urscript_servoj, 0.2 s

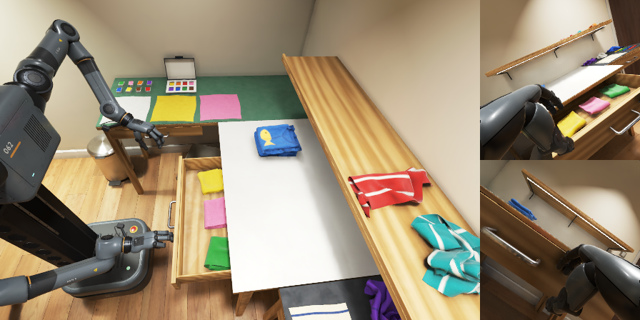R joints -17 33 -36 87 -105 -33 139, 447 -171 715, 63 6 -78, 78 -2 63, 56, tips 17 10 124, 27 83 125, 6 83 124, -13 41 67. L joints 52 103 -103 139 -46 -30 140, 418 179 942, 27 -31 -91, -93 17 -34, 56, tips 17 -10 124, 27 -83 125, 6 -83 124, -13 -40 67. Torso joints 682. Base. Camera 656 -577 1721, 14 62 -77, 99 -15 5
servoj([-0.2975, 0.5680, -0.6339, 1.5176, -1.8359, -0.5722, 2.4265]) # right
rq_move(106) # right
set_thumb([0.017, 0.010, 0.124]) # right
set_index([0.027, 0.083, 0.125]) # right
set_middle([0.006, 0.083, 0.124]) # right
set_ring([-0.013, 0.041, 0.067]) # right
servoj([0.9104, 1.7977, -1.7973, 2.4244, -0.8041, -0.5181, 2.4503]) # left
rq_move(105) # left
set_thumb([0.017, -0.010, 0.124]) # left
set_index([0.027, -0.083, 0.125]) # left
set_middle([0.006, -0.083, 0.124]) # left
set_ring([-0.013, -0.040, 0.067]) # left
set_torso([0.682])
set_base([0.000, 0.000, 0.0000])

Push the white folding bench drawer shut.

servoj([-0.2377, 0.5516, -0.6310, 1.4657, -1.8290, -0.5582, 2.4372]) # right
rq_move(102) # right
set_thumb([0.017, 0.010, 0.123]) # right
set_middle([0.006, 0.087, 0.125]) # right
set_ring([-0.013, 0.041, 0.066]) # right
servoj([0.9108, 1.7958, -1.7970, 2.4227, -0.8023, -0.5174, 2.4498]) # left
set_thumb([0.016, -0.010, 0.124]) # left
set_index([0.027, -0.083, 0.124]) # left
set_ring([-0.013, -0.040, 0.066]) # left
set_base([0.000, 0.000, -0.0004])
